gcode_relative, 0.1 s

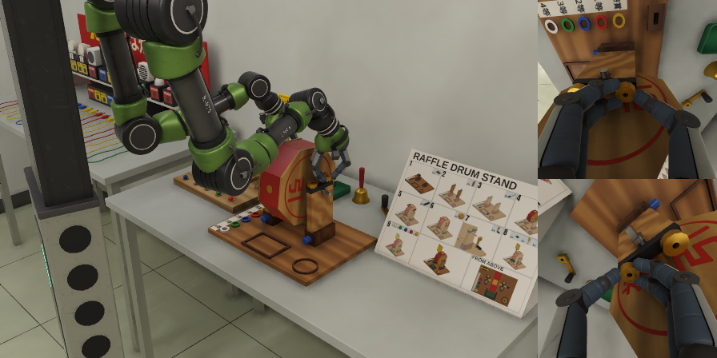R 572 28 207, 4 19 -98, -95 31 2, 13, tips 0 -15 144, 12 15 145, -12 15 146. L 522 191 207, 0 -20 -98, 99 14 -2, 13, tips 0 15 143, 12 -17 145, -12 -13 145. Base. Camera -217 -1250 905, 39 82 -43, 90 -44 -3

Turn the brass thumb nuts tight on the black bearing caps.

T1 G91 G1 X-0.6 Y0.2 Z0.1 A0.1 B0.0 C0.2 S0.0
T1 M100 (thumb) 0.0 -15.1 9.5
T1 M100 (index) 0.0 12.5 5.5
T1 M100 (middle) 0.0 14.0 8.0
T2 G91 G1 X-0.6 Y0.3 Z0.4 A0.2 B0.0 C0.1 S0.1
T2 M100 (thumb) 0.0 15.0 8.0
T2 M100 (index) 0.0 -13.4 6.9
T2 M100 (middle) 0.0 -10.5 5.5
